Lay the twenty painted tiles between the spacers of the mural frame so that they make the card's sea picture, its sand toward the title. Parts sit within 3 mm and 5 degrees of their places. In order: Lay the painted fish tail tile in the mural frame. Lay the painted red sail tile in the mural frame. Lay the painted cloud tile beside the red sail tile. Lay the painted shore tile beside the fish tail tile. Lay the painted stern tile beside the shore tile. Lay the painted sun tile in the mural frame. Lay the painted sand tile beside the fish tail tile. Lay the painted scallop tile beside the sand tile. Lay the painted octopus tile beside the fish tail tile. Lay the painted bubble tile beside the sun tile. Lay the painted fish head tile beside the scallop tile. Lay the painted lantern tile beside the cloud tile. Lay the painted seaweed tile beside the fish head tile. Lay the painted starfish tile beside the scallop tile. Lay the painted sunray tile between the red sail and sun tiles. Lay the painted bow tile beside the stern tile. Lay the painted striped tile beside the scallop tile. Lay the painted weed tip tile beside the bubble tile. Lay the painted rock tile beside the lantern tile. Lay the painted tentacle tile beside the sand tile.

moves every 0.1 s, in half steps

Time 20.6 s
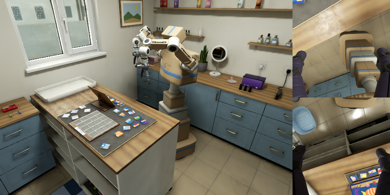C529 R473644687500600500541500409126t500426646i500574647e495569739 L495645595500600500459500591126t500575646i500426647e552574598

R502498502 L504498502
R498496496498494504500
R489494487495486510500
R472492468487470521500
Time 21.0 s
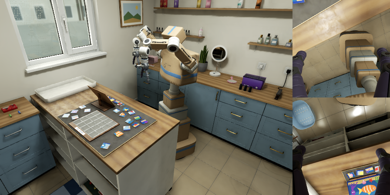C529 R470644684495600497548500412126t500426646i500574647e496569739 L495645595500600500459500591126t500575646i500426647e552574598

R455488449478450531500
R455486449478450529500
R468488464483466521500 L502498502
R483492481489482511500
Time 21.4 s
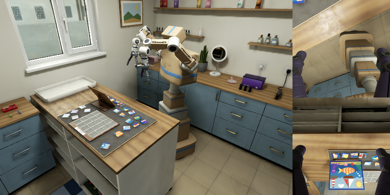C529 R461642674481596480572500431126t500426646i500574647e494569741 L495645595500600500459500591126t500575646i500426647e552574598

R496496494494492504500
R502498500
hold
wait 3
R504496502
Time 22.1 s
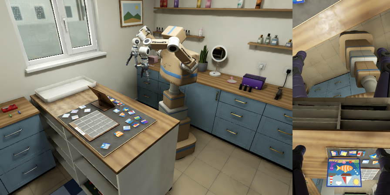C529 R461642674480596479574500432126t500426646i500574647e494569742 L495645595500600500459500591126t500575646i500426647e552574598

hold
R504496502
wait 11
R502496502 L502496502
R502488502e490500499 L502488502e496492504
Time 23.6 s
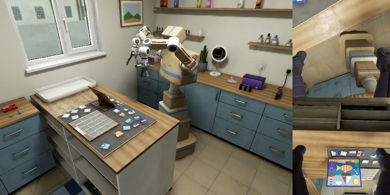C529 R461641674480596479574500432126t500426646i500574647e494569742 L495645595500600500459500591126t500575646i500426647e552574598

R502474502e480496497 L504476502e498478504
R502460502e476488498 L504462502e498464506
R504450502e478480495 L504450500e499456512
R504446502e483476491 L502444500e499454514
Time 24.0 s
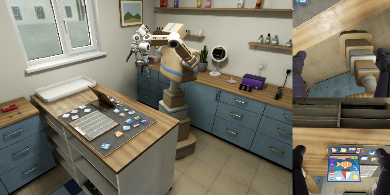C529 R461632674480596478574500432126t500426646i500574647e490566743 L495636595500600500459500591126t500575646i500426647e553566599

R502448502e487474491 L502446502e497456512
R502454500e488472493 L504454502e496458506
R502456500e488472493 L504456502e496458504
R502454500e488472493 L504456500e496458506
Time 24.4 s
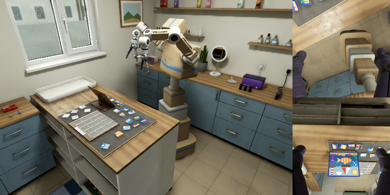C529 R461622674480596478574500432126t500426646i500574647e488560742 L495626595500600500459500591126t500575646i500426647e554556601

R502456502e490474493 L502456502e496460506
R504458502e490474493 L502456502e496460506
R502456502e490474493 L502456502e498458506
R502462502e490472495 L504462502e498462502
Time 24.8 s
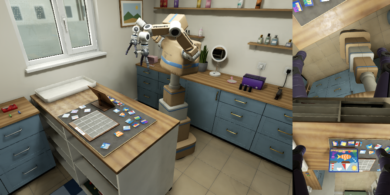C529 R461613674480596478574500432126t500426646i500574647e485553741 L495617595500600500459500591126t500575646i500426647e554546601

R504472500e492474497 L504472500e496466496
R504488500 Le496484496
hold
hold
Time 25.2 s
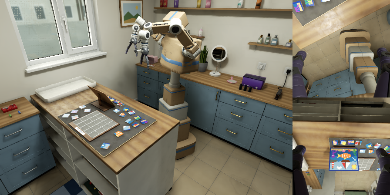C529 R461611674480596479574500432126t500426646i500574647e484550741 L495615595500600500459500591126t500575646i500426647e554541601

hold
hold
hold
B500502495
B501504487
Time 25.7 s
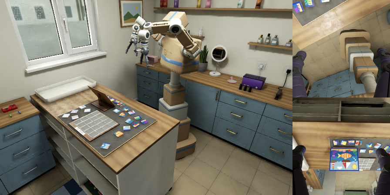C529 R461611675480596479573500432126t500426646i500574647e485550741 L494615596500600500460500591126t500575646i500426647e554541600

B502507478
B503509469
B504512461
B505514453
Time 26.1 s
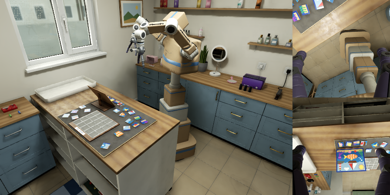C529 R461611682478596481566500424126t500426646i500574647e490550745 L485615600500600500469500595126t500575646i500426647e547541599

B505516446
B506518440
L504498502 B507520434
B507521430
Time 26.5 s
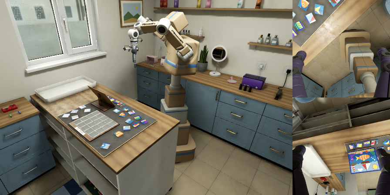C529 R462611695475596485550500414126t500426646i500574647e502550751 L471615610500600500488500599126t500575646i500426647e532541597

R502498500 B507522425
B508523422
B509524419
B509525417
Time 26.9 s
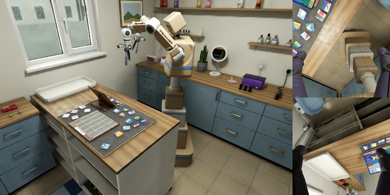C529 R467611711472596492528500404126t500426646i500574647e519550756 L456615626500600500511500599126t500575646i500426647e512541599

B508525417
B508525418
B508524420
B508523423
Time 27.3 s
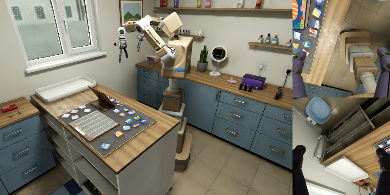C529 R476611725471596499504500400126t500426646i500574647e538550756 L445615645500600500535500594126t500575646i500426647e493541606

B508522425
B507521431
B507519436
B506517442
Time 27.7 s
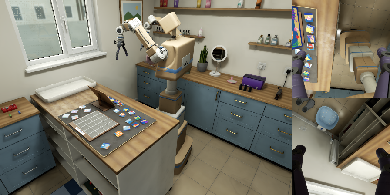C529 R486611735471596505484500401126t500426646i500574647e553550753 L439615664500600500554500584126t500575646i500426647e477541616

B505516449
B504514456
B503511463
B502508472
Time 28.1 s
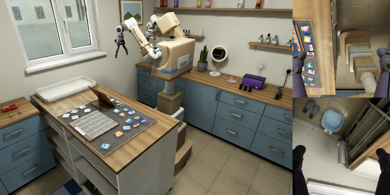C529 R493611740472596508471500404126t500426646i500574647e563550749 L437615675500600500564500577126t500575646i500426647e469541624

B502505482
B501503490
hold
hold
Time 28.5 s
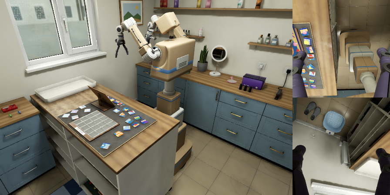C529 R495611741472596509469500405126t500426646i500574647e566550748 L437615678500600500566500575126t500575646i500426647e467541626

hold
hold
hold
L500510500500486498500t500488500i500512500
L496528500500468498500e473530516
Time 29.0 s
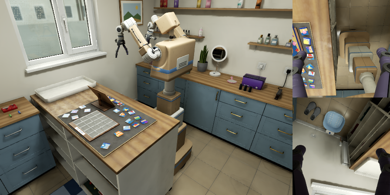C529 R495611741472596509469500405126t500426646i500574647e565550748 L437616678501600500563500578126t500571647i500429647e466542626

L490554499498438496500t500489500i500511500
L486576493498412494500t500493499i500510499
L487586485498402494500t500494500i500511500
L490588475496398496500t500495500i500511500
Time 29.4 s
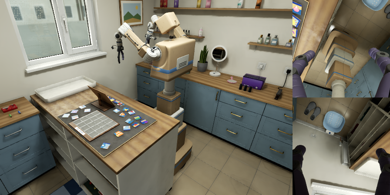C529 R495611741472596509469500405126t500426646i500574647e565550748 L434631677505600499509500600097t500558646i500445647e454553626

L494584464494400498500t500494500i500512499
L499584454492400499500t500493500i500512495e450556467
L503580446492402501500t500492500i500512490
L504578438490402503500t500492500i500506494
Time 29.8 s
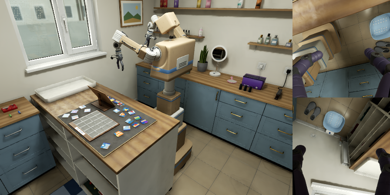C529 R495611741472596509469500405126t500426646i500574647e566550748 L433650668507600498439506579073t500550646i500460642e443565618

L508576429490406501500t500492496i500504493e465548454
L511574423488406501500t500492493i500503495
L515570415486408503500t500493491
L518570407486408503500t500495493
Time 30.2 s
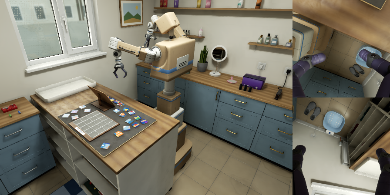C529 R495611741472596509469500405126t500426646i500574647e566550748 L435667651508600494402509520057t500539640i500466634e436576606

L520562403486412501500t500497495
L523560394486414501500t500498497
L527556390488416501500t500498500i500502499e497542414
L529552388488420499500t500496502i500509497e504534412
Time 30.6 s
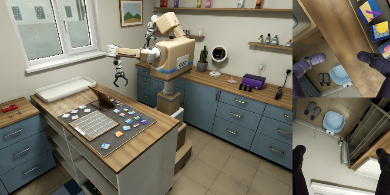C529 R495611741472596509469500405126t500426646i500574647e565550748 L439681629512599491410507457053t500536635i500466634e433587588

L533548380488422499500t500500499i500499500
L534544376490424499500t500500498i500497501
L536538373492430499500
L538532373492434499500t500500499
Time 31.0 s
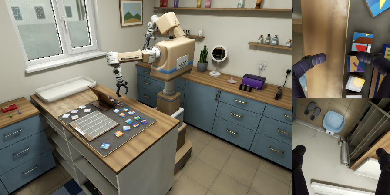C529 R495611741472596509469500405126t500426646i500574647e565550748 L446691602518598493447503415052t500535634i500466634e440594563

L542528371494438500500
L542522375496442500500
L534520402496458500500
L520516439498476500500
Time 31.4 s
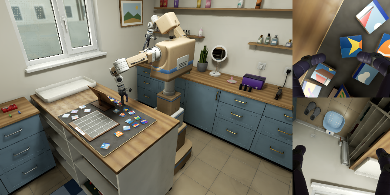C529 R495611740472596509469500405126t500426646i500574647e566550748 L454697577520598498486501401052t500534633i500466634e458599539

L508508473498488500500
hold
hold
hold
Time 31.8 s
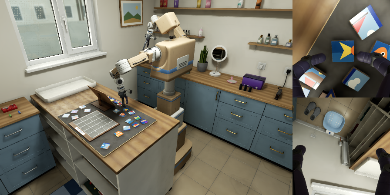C529 R495611741472596509469500405126t500426646i500574647e565550748 L455699574521598498491500400052t500534633i500466634e461599536

L504496498
hold
L502500498
L502504496
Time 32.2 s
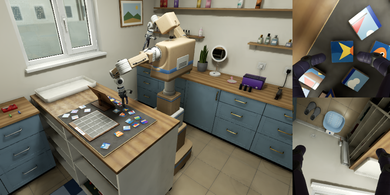C529 R495611741472596509469500405126t500426646i500574647e565550748 L455699573521598498491500400052t500534633i500466634e461599536

L504508494
L503516492
L503522492
L502522496
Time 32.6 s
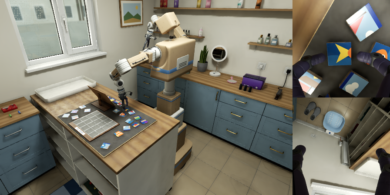C529 R495611741472596509469500405126t500426646i500574647e565550748 L455703571521598498491500400052t500534633i500466634e460599537

L502516500
L502510500
L502504502t500495497i500505497
hold
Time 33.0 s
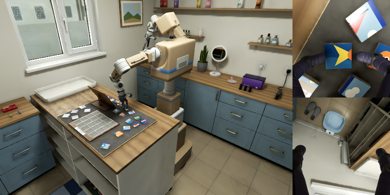C529 R495611741472596509469500405126t500426646i500574647e565550748 L455706571521598498491500400050t500533633i500467633e458599539

hold
Li500503499
Li500506500
Lt500498500i500505500
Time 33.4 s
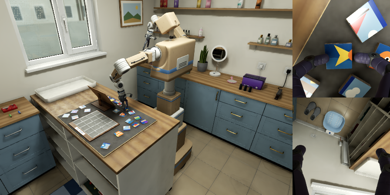C529 R495611741472596509469500405126t500426646i500574647e565550748 L455706572521598498491500400039t500529630i500473631e458599539

Lt500493500i500505500
Lt500494500i500505500
Li500505500
Lt500498500i500505500
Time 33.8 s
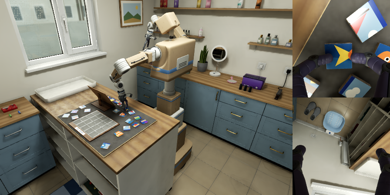C529 R495611741472596509469500405126t500426646i500574647e565550748 L455706572521598498491500400028t500523630i500479631e458599539

Lt500498500i500505500
Lt500497500i500505500
Lt500496500i500505500
Lt500496500i500505500
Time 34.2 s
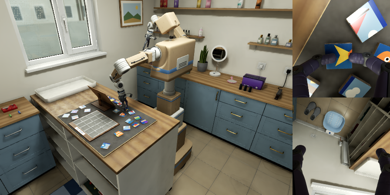C529 R495611741472596509469500405126t500426646i500574647e565550748 L455706572521598498491500400018t500520630i500485631e458599539

Lt500496500i500505500
Lt500496500i500505500
Lt500496500i500505500
Lt500496500i500505500
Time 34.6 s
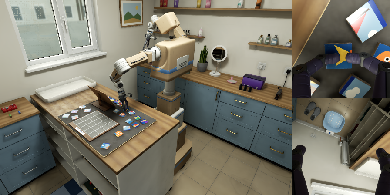C529 R495611741472596509469500405126t500426646i500574647e565550748 L455706572521598498491500400007t500515631i500491631e458599539

Lt500496500i500505500
Lt500495500i500505500
Lt500495499
Lt500495499
